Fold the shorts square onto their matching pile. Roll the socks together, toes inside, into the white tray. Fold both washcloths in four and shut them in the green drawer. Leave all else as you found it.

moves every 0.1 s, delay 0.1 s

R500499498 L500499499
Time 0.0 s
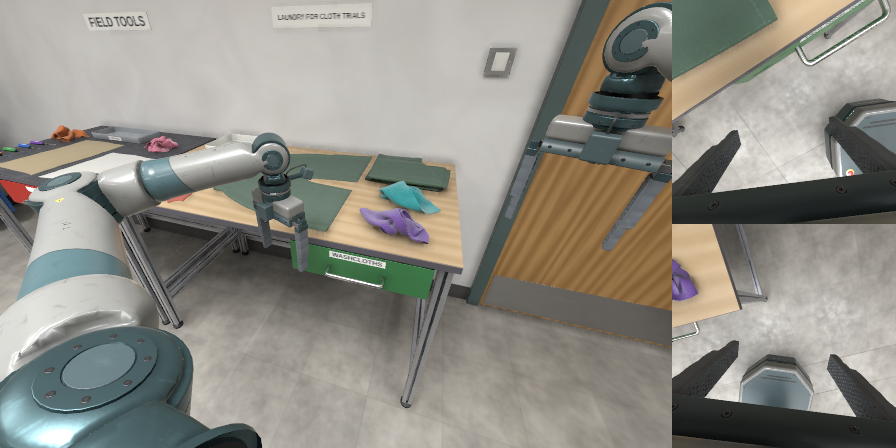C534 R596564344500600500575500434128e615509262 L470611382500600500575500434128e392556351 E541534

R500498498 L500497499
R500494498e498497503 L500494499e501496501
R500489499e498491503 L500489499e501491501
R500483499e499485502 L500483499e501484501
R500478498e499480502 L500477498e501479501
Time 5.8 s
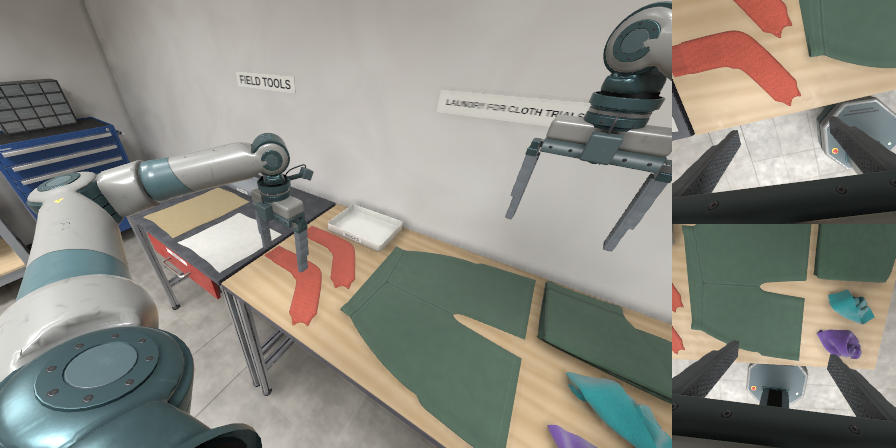C534 R596564344500600500575500434128e614509264 L470612382500600500575500434128e389556351 E541534

B518542520
B516537517
B513532514
B510526511
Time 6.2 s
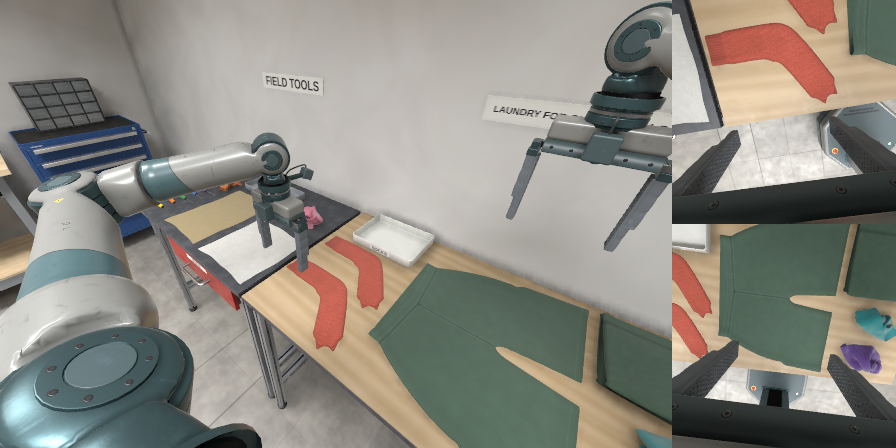C534 R597564344500600500575500434128e616509260 L470612382500600500575500434128e392556350 E541534

B508519508
B505512506
hold
hold
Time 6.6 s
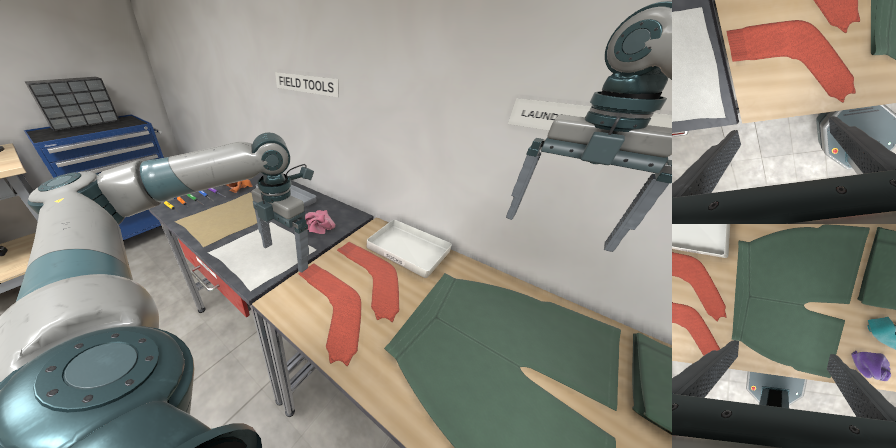C534 R597564344500600500575500434128e616509260 L470612382500600500575500434128e392556349 E541534

hold
hold
hold
hold
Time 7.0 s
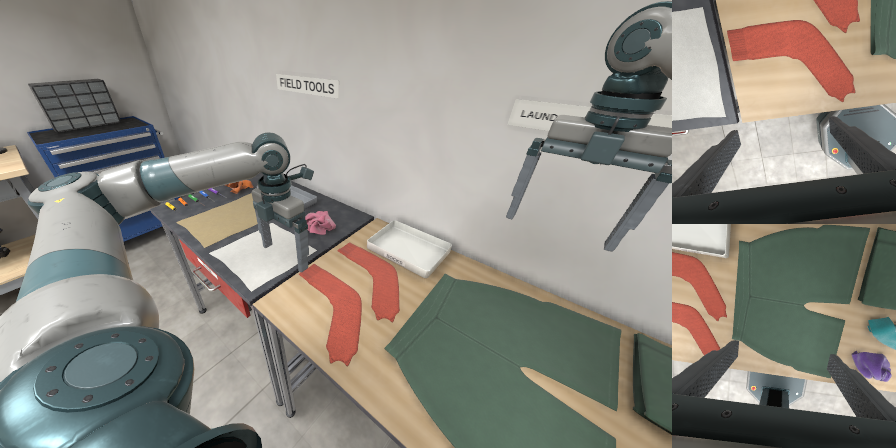C534 R596564344500600500575500434128e615509262 L470611382500600500575500434128e391556351 E541534

R499499499
hold
hold
E495502
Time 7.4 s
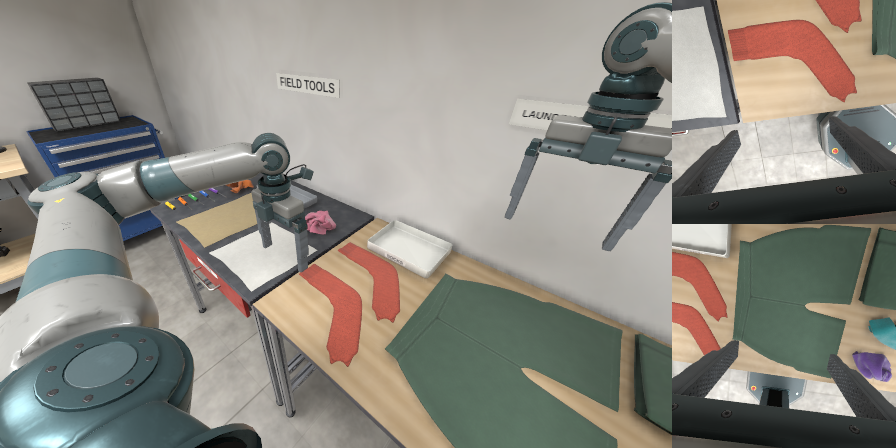C534 R596564344500600500575500434128e615509261 L470612382500600500575500434128e392556350 E541534

L500499499 E474512
E442526
E410540
E388550
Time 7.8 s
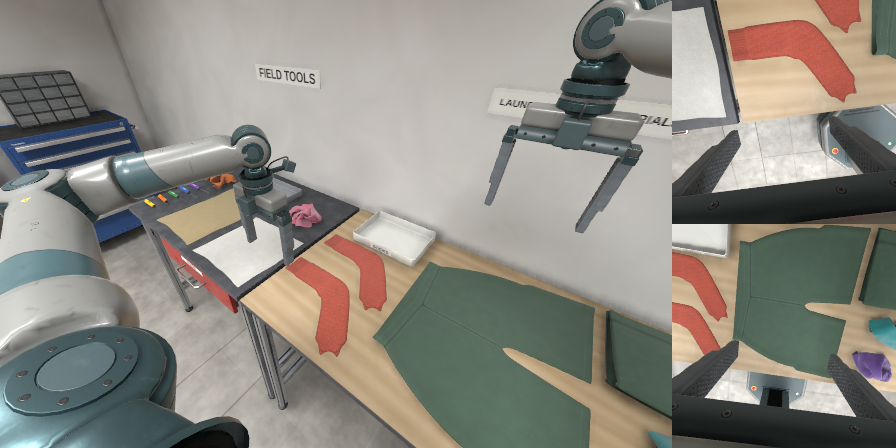C539 R571562362500600500587500450128e606507284 L439610374500600500587500450128e369554327 E530539

E383552
E396547
E426533
hold
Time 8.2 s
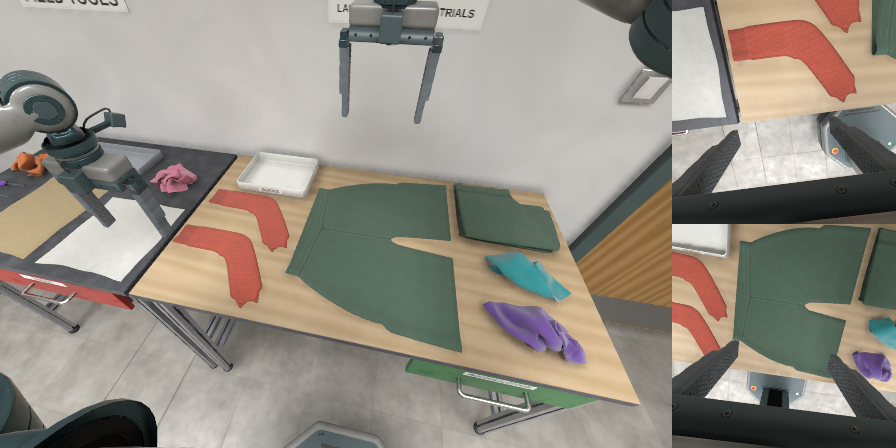C550 R510558381500600500599500490128e573503325 L385605338500600500600500490128e340550266 E506550

hold
hold
hold
hold
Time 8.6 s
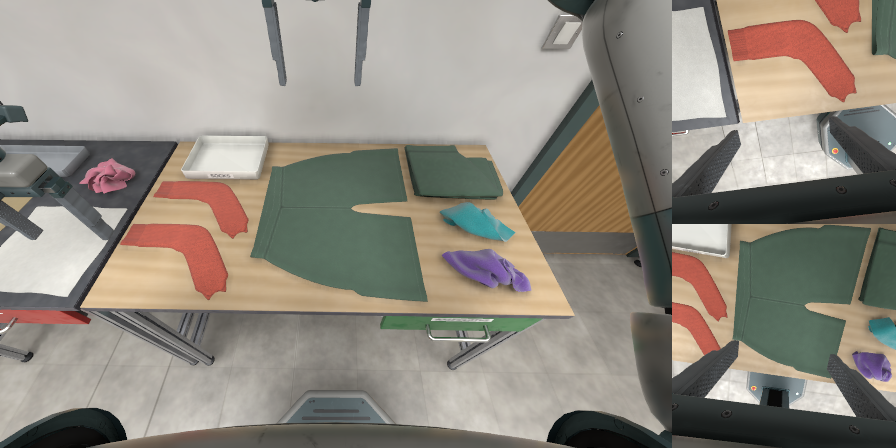C552 R495557381500600500600500499128e564502332 L375605327500600500600500500128e337549252 E500552

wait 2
B503498500
B512493500
R502500500 B525487499
B535481498
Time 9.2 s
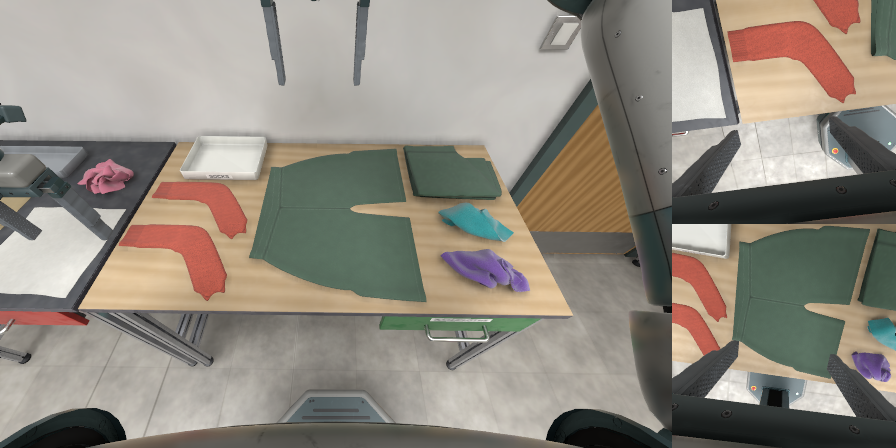C552 R496557382500600500600500499128e566502335 L375605328500600501600500500128e339549256 E500552

B542477498
B544476498
B541478498
B533482498
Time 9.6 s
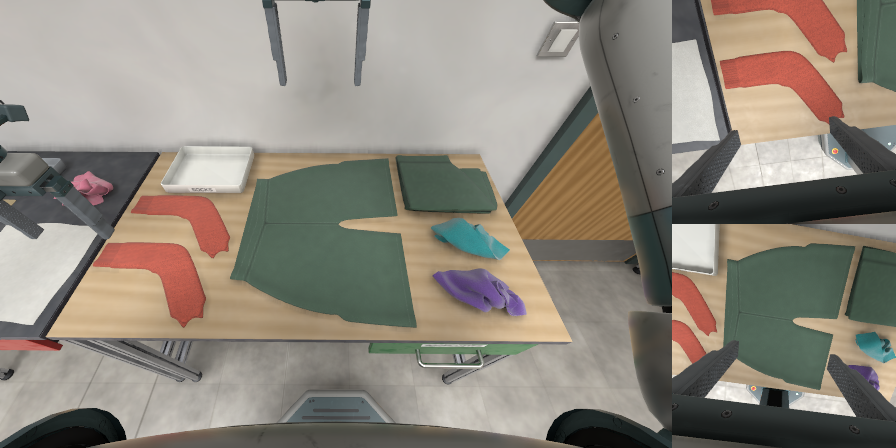C553 R496558382500600499600500499128e565502333 L375605327500600500600500499128e338549253 E500552

B522488499
B510494500
hold
hold
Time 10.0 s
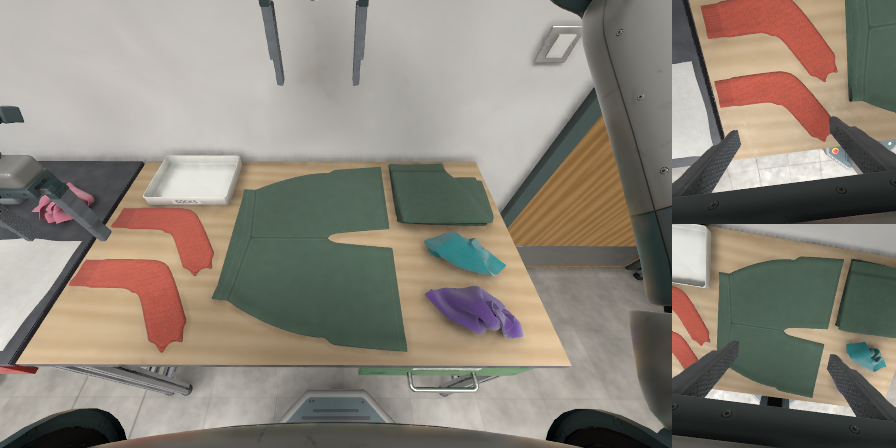C553 R495557380500600500600500499128e563502330 L375605326500600500600500499128e336548249 E500552

hold
hold
hold
hold
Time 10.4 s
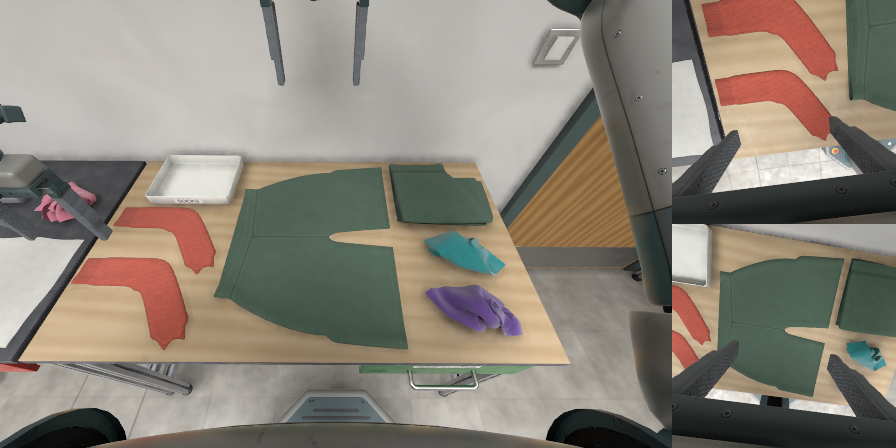C552 R495557382500600500600500499128e564502332 L375605327500600500600500500128e337549252 E500552

hold
hold
hold
hold
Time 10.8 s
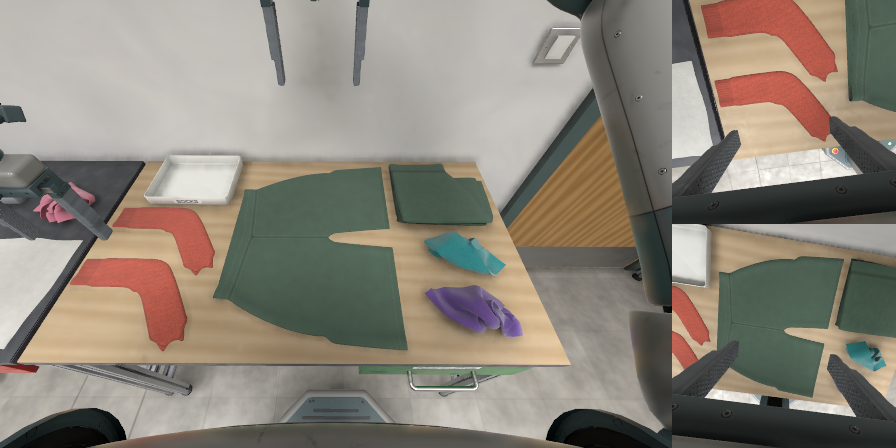C552 R495557381500600500600500499128e564502332 L375605327500600500600500500128e337549252 E500552

hold
E500501
E500510
E500522
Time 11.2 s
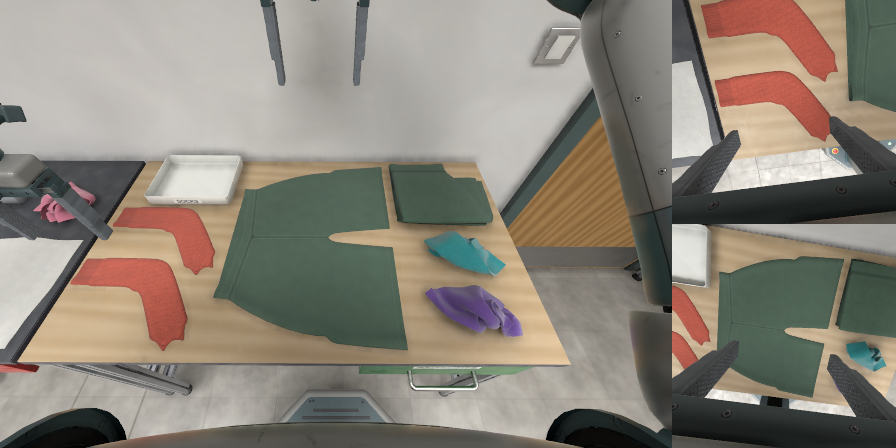C553 R495557381500600500600500499128e564502332 L375605327500600500600500500128e337549252 E500552

E500527
hold
hold
hold
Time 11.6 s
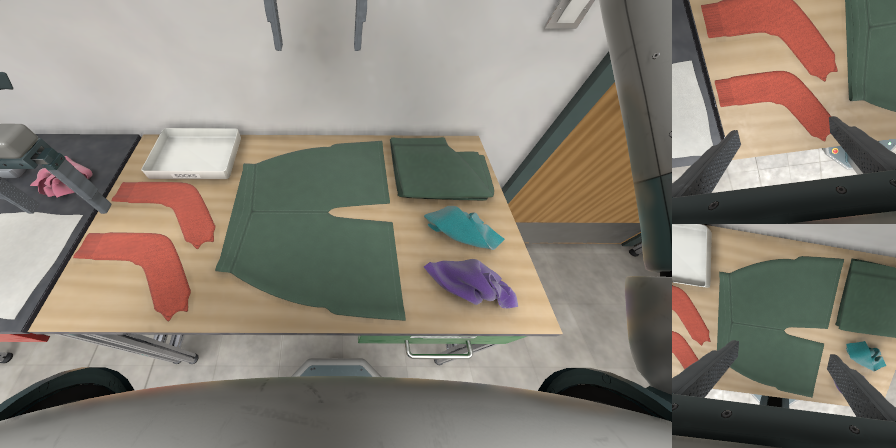C558 R495556383500600500600500499128e564500333 L375603329500600500600500499128e337547254 E500558

hold
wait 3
R501498498 L501497499
R501492498e496495501 L501492499e500494502
R501483498e496486501 L501483499e500485502
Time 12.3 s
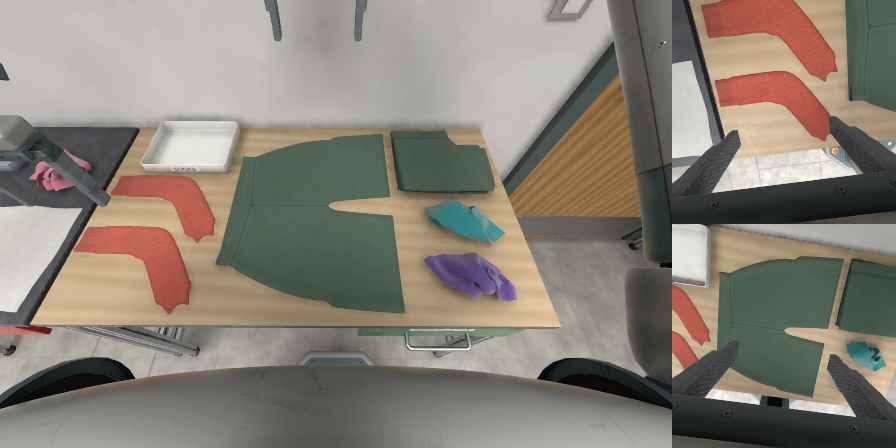C558 R495555383500600500600500499128e564500333 L375602329500600500600500499128e337547254 E500558

R502475499e497478501 L501476499e500478502
R502474498e497476501 L501473498e500475502
R502478498e497480501 L501477498e500479502
R501486499e496489501 Le500487502
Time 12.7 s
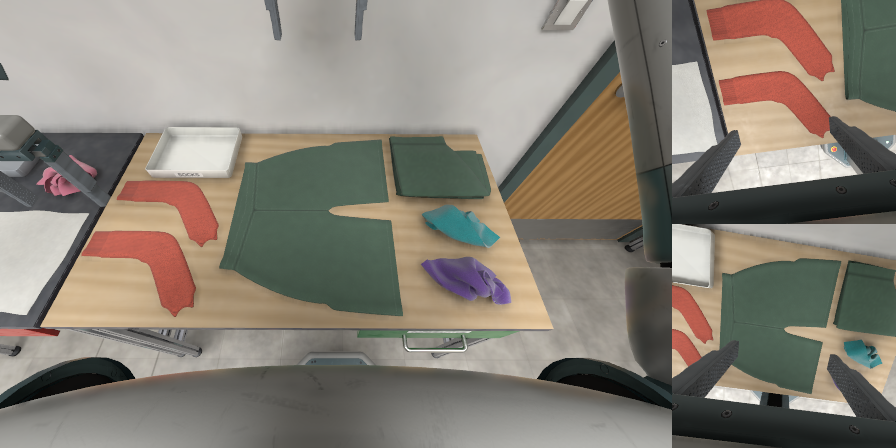C558 R495555383500600500600500499128e564500333 L375602329500600500600500499128e337547254 E500558

L501493499
R501498499
hold
hold
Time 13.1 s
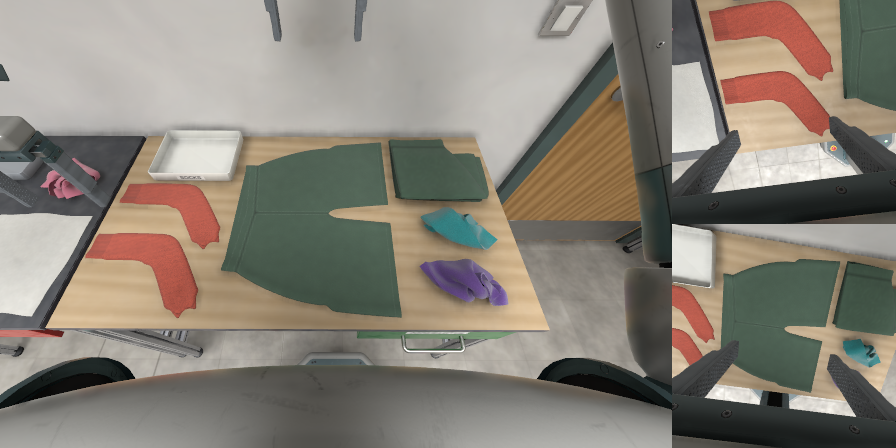C558 R495556383500600500600500499128e564500333 L375603329500600500600500499128e337547253 E500558

hold
R503501496500499500500 L502499499
R504504494500498500496 L503501499500501500500
R506510491500496500500 L505503499500503500500
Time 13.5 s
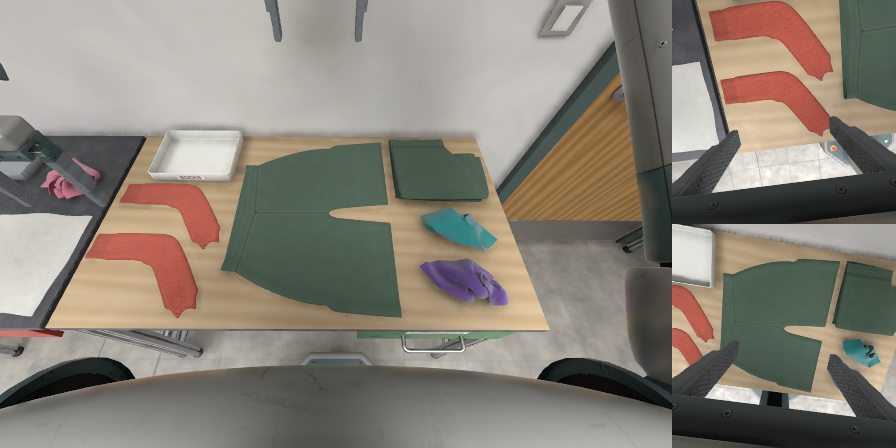C558 R496557382500600500600500501124e565500334 L375603329500600500600500499128e337547254 E500558

R508516487500494500493 L506505499500504500495
R511522482500491500500 L508507499500506500500
R514527478500490501495 L510509499500507500494
R516532474500488501500e529513503 L512511499500509500500
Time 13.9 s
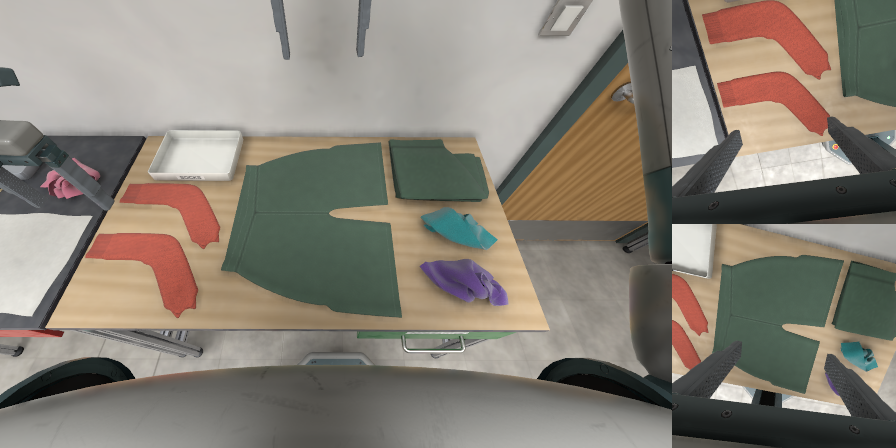C558 R499563378500600500600500509115e572503334 L377605329500600500600500493120e338548254 E500558

R518536471500486500493 L514512499500510500495
R520540469500484500500 L515514499500511500500
R521543466499483500493 L515516499501511500495
R522547464499482500500 L517518499501513500500
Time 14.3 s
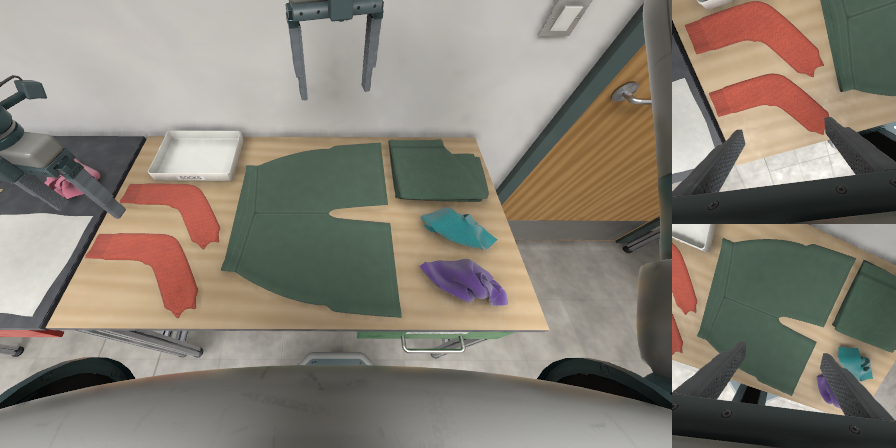C558 R505577368500600501596500527101e584509335 L382611329500600500598500481110e338549257 E500558

R523548462499482500493e530525501 L518519499500514500495
R523550461500481500500e529525500 L519520499500515500500
R524551460500480500492e528526499 L520521499500515500494
R524552460500480500500e527529499 L521522499500516500500
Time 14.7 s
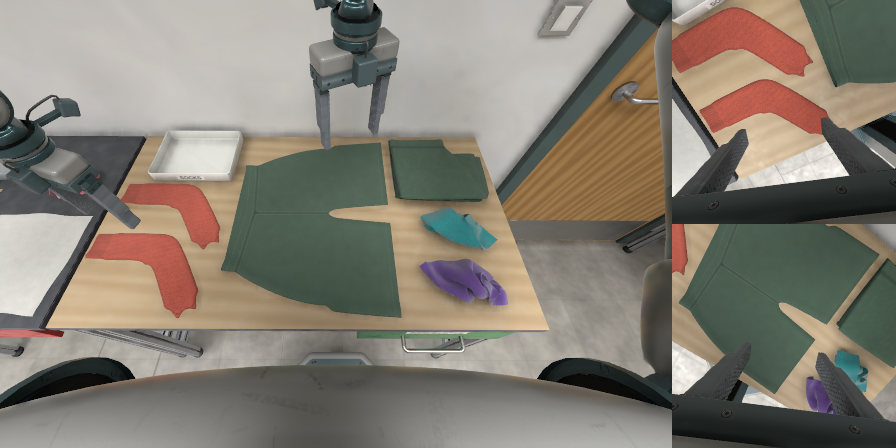C558 R512594355500600501588499548086e594517335 L388618329500600500593500464099e338552260 E500558

R524552460499480500493e524530499 L522523499500517500494
R523550460499480500500e521531499 L523524499500517500500
R522550461499481500494e519530499 L523525499501518500494
R521547462499481500500 L524525499501518500500
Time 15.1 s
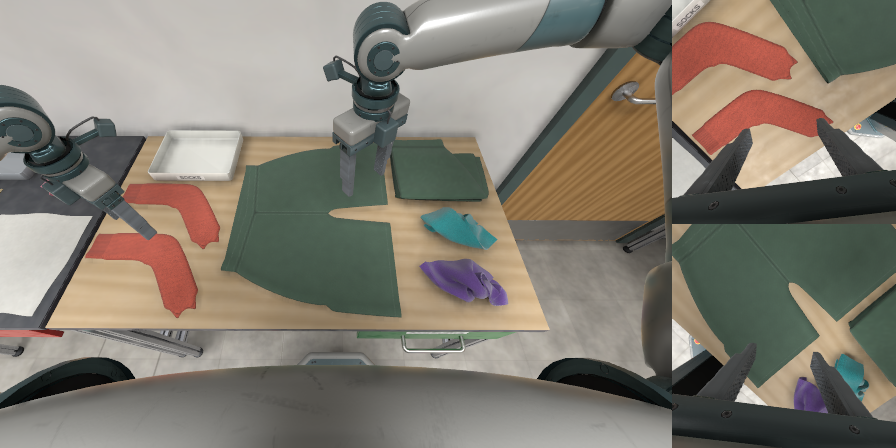C558 R520614341500600501572499569073e602527334 L396628329500600500583500444087e340556265 E500558

R520546464500482500495 L524526499500518500494
R519542466500483500500 L524526499500518500500
R517540468500484501496 L524526500500519500493
R515535471500486500500 L524526499500519500500
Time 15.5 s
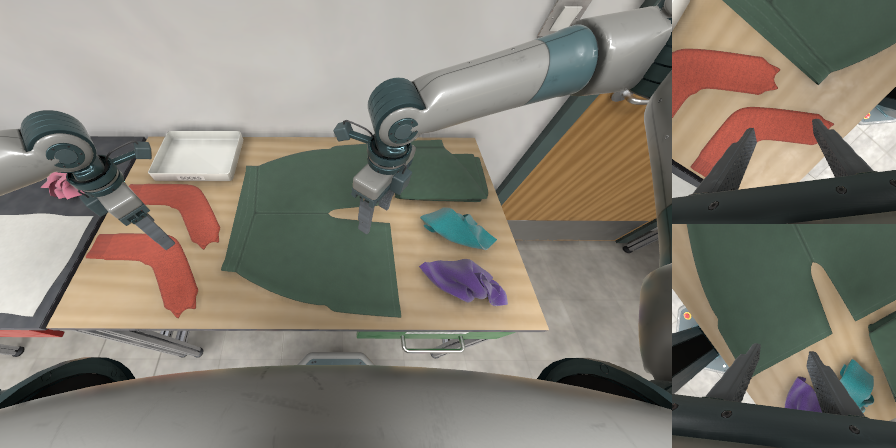C558 R526628331500600501559499581064e607537333 L403636329500600500570500429074e342562270 E500558

R513532473500487500497 L524526499500519500494
R511530475500487500500 L524525499501518500500
R511529476499487500496 L523525499501518500495
R511528477500488500500e504519498 L523525499500518500500
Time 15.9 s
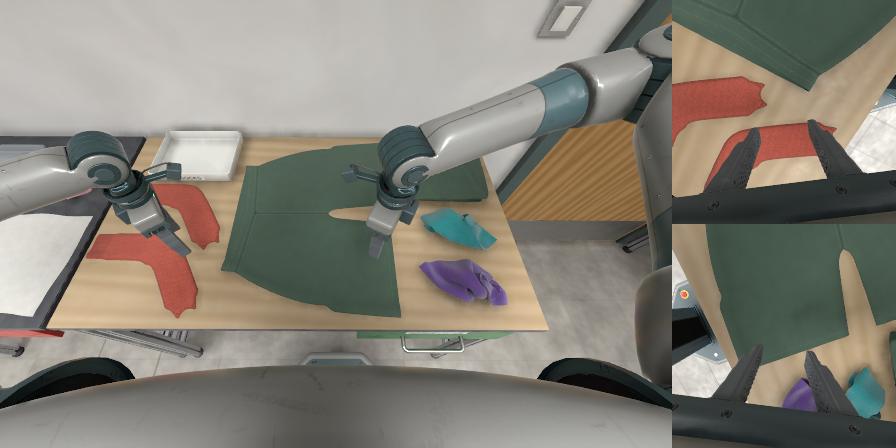C558 R529639322500600500545500589057e610546333 L411645329500600500553500415063e346568276 E500558

R511528476500488500496e503519498 L523524499500518500494
R511528476500488500500e504519498 L522524499500517500500
R510528476500487500497 L521523499500516500495
R510528476500488500500 L520522499500515500500e511514515
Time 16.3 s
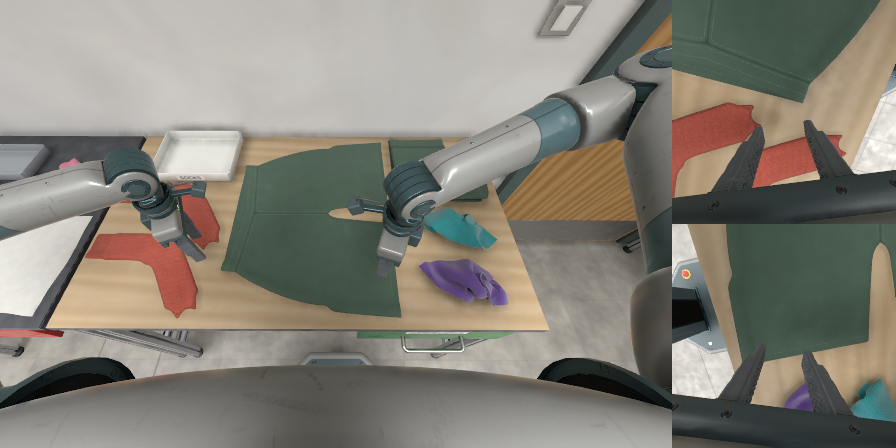C558 R533648314500600500532500595050e610552332 L418654329500600499534500406052e349574281 E500558

R509527476500488500497 L519520500501515500496
R509526478500488500500 L518519500501514500500
R509525479500489500497 L517518500501513500497
R508523480500489500500 L516516499500512500500
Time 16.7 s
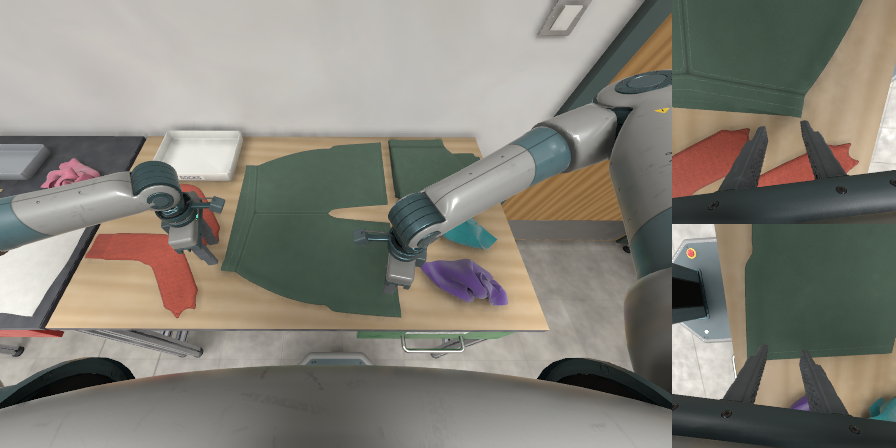C558 R536658307500600500518500598044e611560331 L424661329499600500518500402045e353579285 E500558

R508521481500490500500 L515515499500511499497
R507519483500491500500 L513513499500510499500
R506517485500492500497 L511512499500509500500
R505515487500494500500 L509509499500507500500
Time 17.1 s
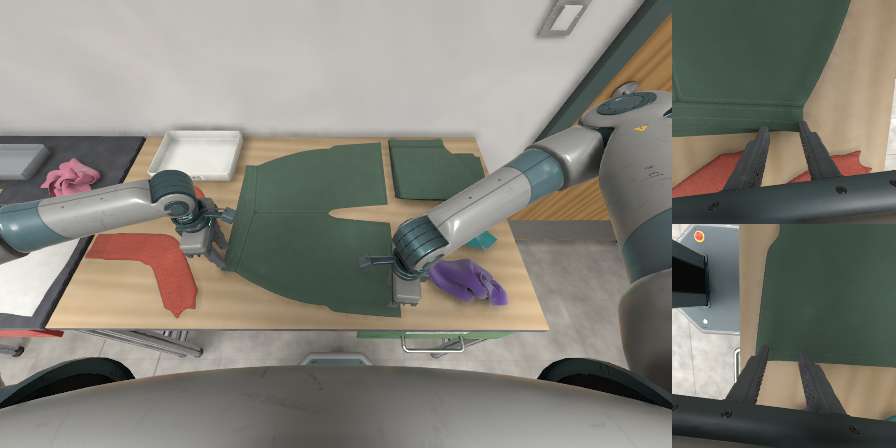C558 R538665301500600500506500600041e611566330 L429666329500600500504500400042e356582288 E500558

R504512489500495500500 L508507499500506500500
R503508491500496500500 L506505499
R503505494 L505503499501503500497
R502503496
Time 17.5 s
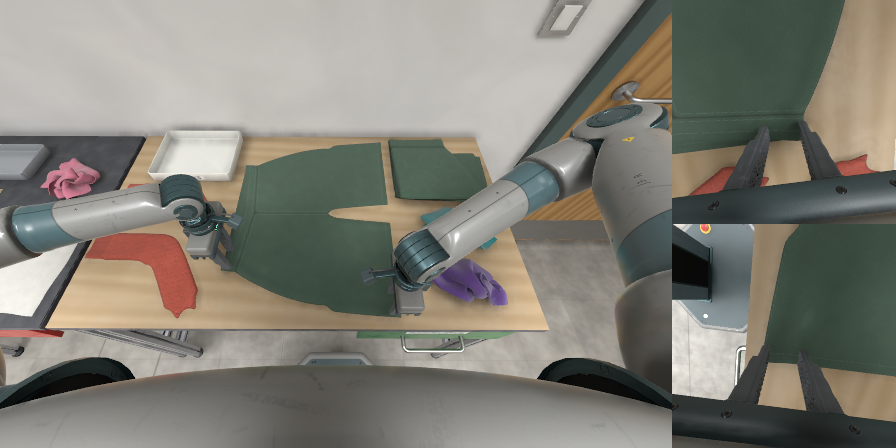C558 R539668298500600500502500600041e611569329 L430668329500600500500500400039e357584289 E500558

hold
L501499499500500500500
hold
hold
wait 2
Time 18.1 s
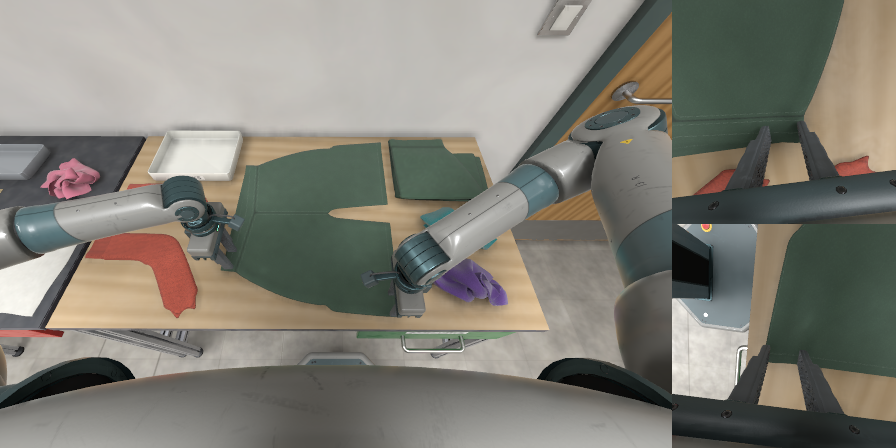C558 R539669298500600500501500600041e611570329 L431668329500600500499500400039e358584289 E500558

L500499499
hold
R501499499
L500498498
hold
R501499499
L501499499
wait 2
R500502499 L501502500
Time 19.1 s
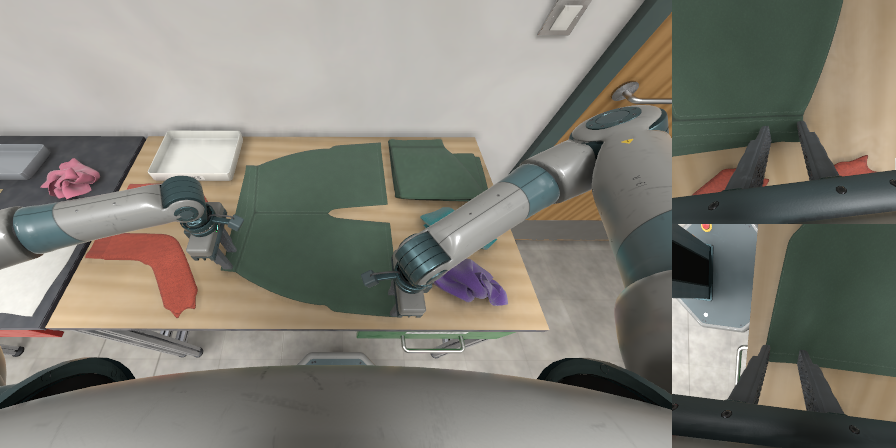C558 R539669298500600500501500600041e611570329 L431668329500600500499500400039e357584289 E500558

R500504499500499501500 L501505500
R500508499 L500509500
R501510499 L500511500
R500510499 L500510499
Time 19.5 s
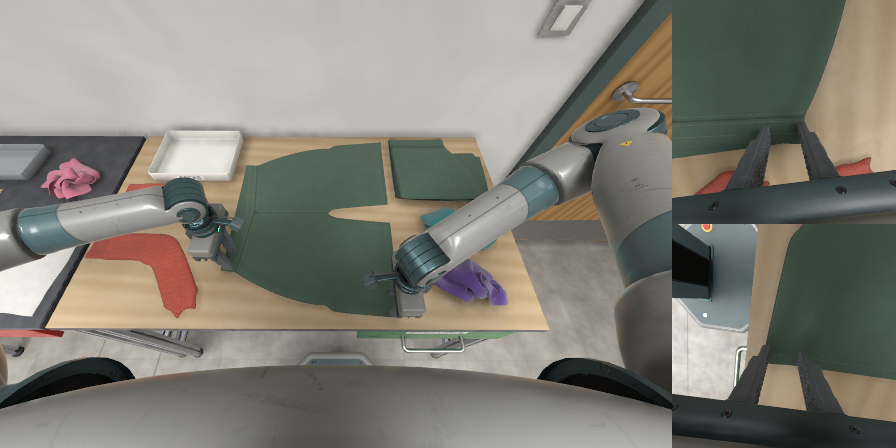C558 R539671298500600500500500600041e611571328 L431671330500600500499500400039e358585289 E500558

R500508499e502511495 L500508499
R500505499e503508496 L500505499
hold
hold
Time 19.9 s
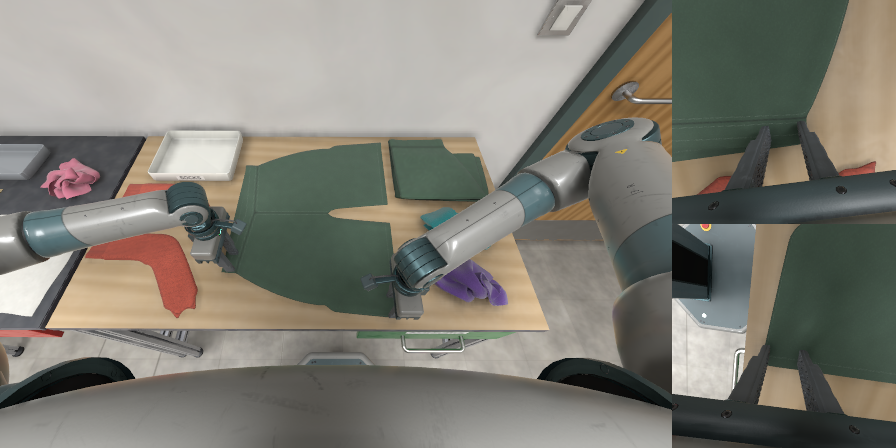C558 R539673298499600500500500600041e612574327 L430673330500600500499500400039e358586289 E500558

hold
R500501499
L501502499
R501502499
R501502499 L501503499
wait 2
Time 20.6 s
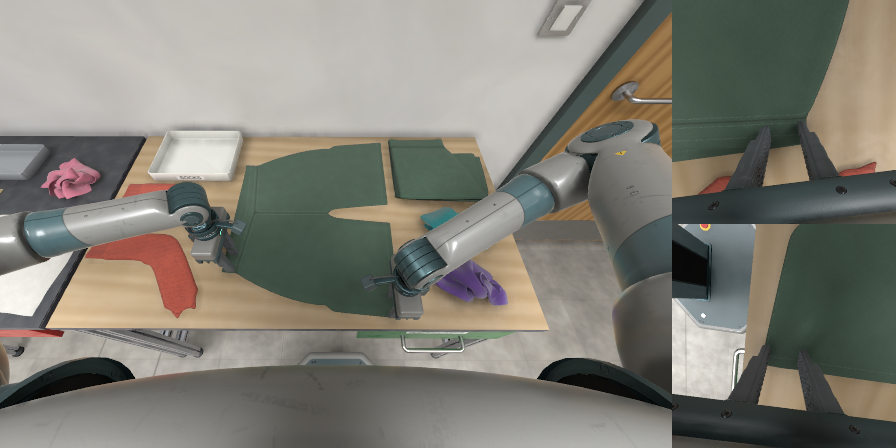C558 R539674298499600500500500600041e612574327 L430673330500600500499500400039e358587289 E500558

R501502500500500500490 L500503500499500500493
R500502501 L500502501499500500490
R501502502499500500497 L500502502
R501502502499500500490 L500502502500500501492
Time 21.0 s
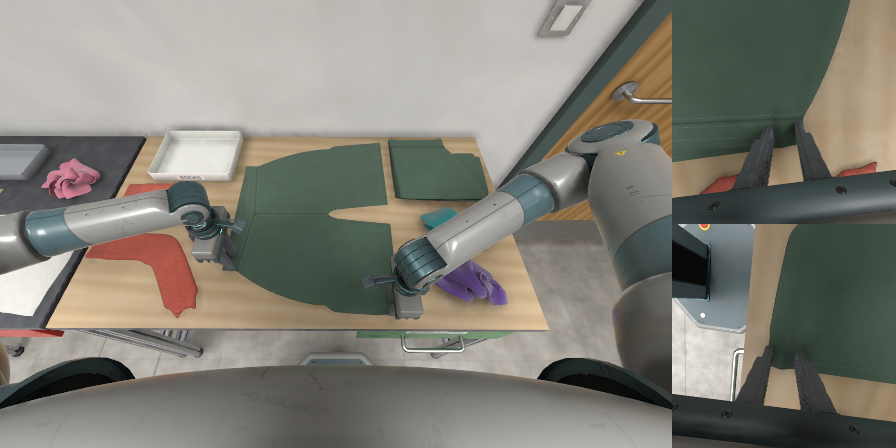C558 R539673299499600500500500600022e612574327 L430673331500600500499500400023e359586290 E500558

R501502502500500500495 L500502503
R501501502500500500497 L500503503500500500496
R501501503 L500503503
R501501502500500500494 L500502503500500500494
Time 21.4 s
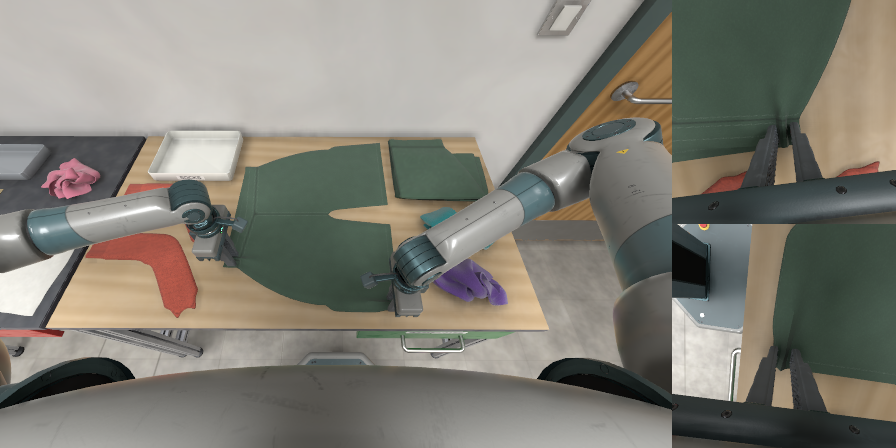C558 R539673300499600500500500600019e612573327 L430673331500600500499500400019e359587290 E500558

R501501503 L500502503
R501501502500500500496 L500502502500500501496
R501501503 L500502503
R500501503500500500497 L500502503500500500495
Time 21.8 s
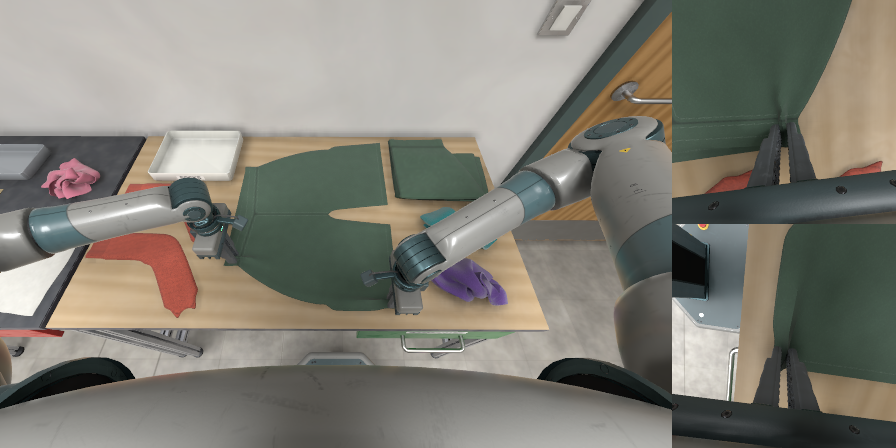C558 R539673301499600500500500600009e612573327 L431673332500600500499500400011e360587291 E500558

R500501503 L500502503500499500495
R500501503 L500502503
R501501503 L500502503
R501501503 L499502503
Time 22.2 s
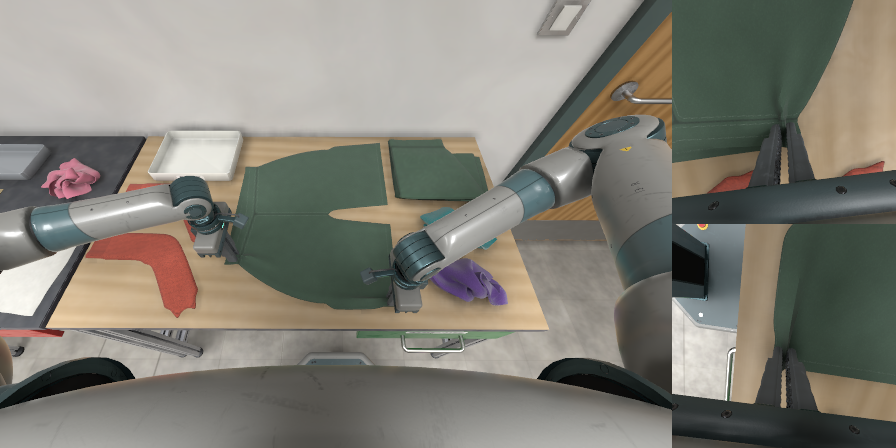C558 R539673302499600500500500600007e612572328 L431673334500600499499499400009e360587291 E500558

hold
hold
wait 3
R501497502 L500500501
R501492504 L500497502
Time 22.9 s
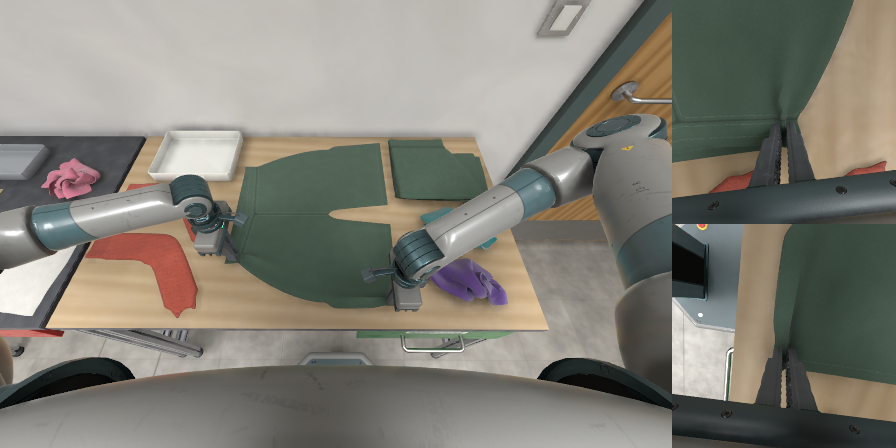C558 R539673302499600500500500600007e612572328 L431673334500600499500499400009e360587291 E500558

R501484507 L500493503
R500477509 L500488504
R500470512 L500484506
R501466514 L500481507
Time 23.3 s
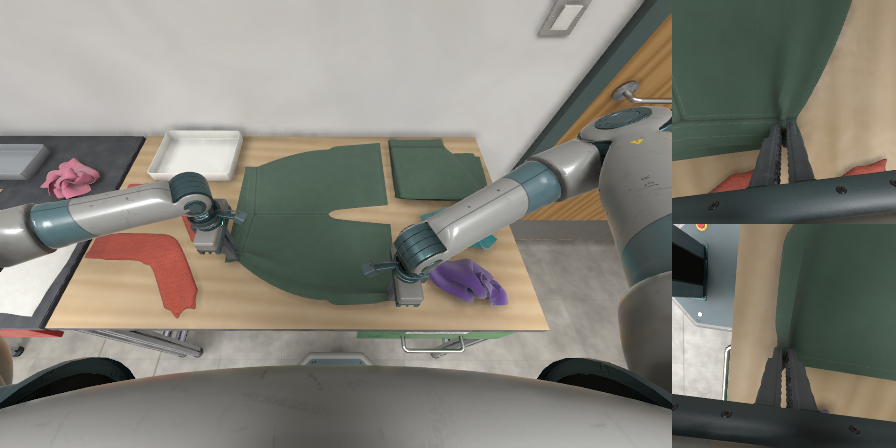C558 R539666305499600500500500600007e614566328 L431670335500600500500500400009e360585292 E500558

R501466516e504465504 L500481508
R501467518e504465503 L500482508
R500468521e504466502 L500483510
R501469524e503465501 L501484511
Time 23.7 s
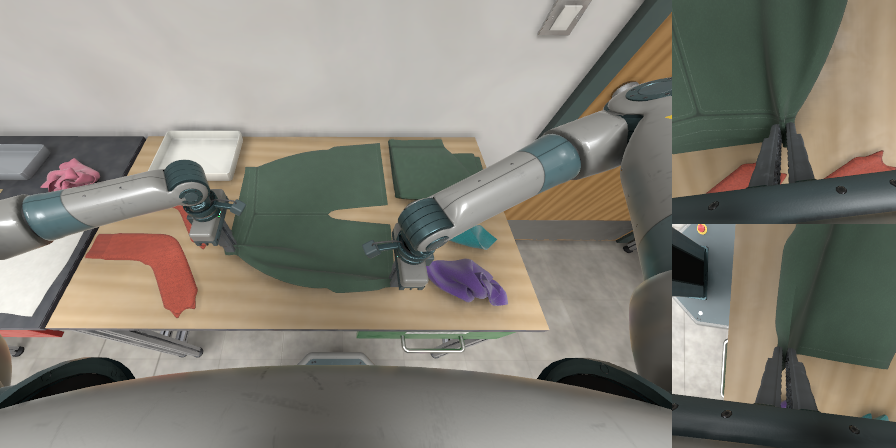C558 R539657311499600500500500600007e615555329 L431665338500600500500500400009e360583294 E500558

R501468530e505466499 L500485513
R500467536e505466498 L500484515e503496507
R500466541e505467497 L501483517e505492512
R501466545e503468497 L501484519
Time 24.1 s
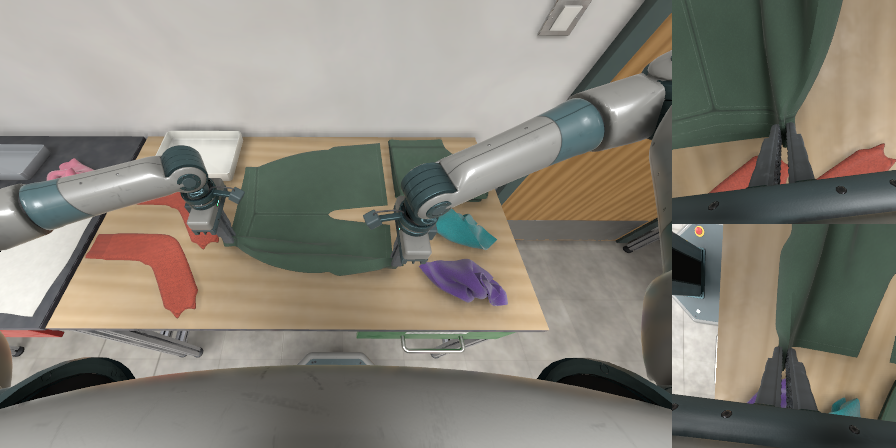C558 R539646322499600500500500600007e617543328 L430660343500600499500499400009e361581296 E500558

R501465547 L501484520
R501466548 L501484520
R500468546 L501485519
R501471543 L500486517
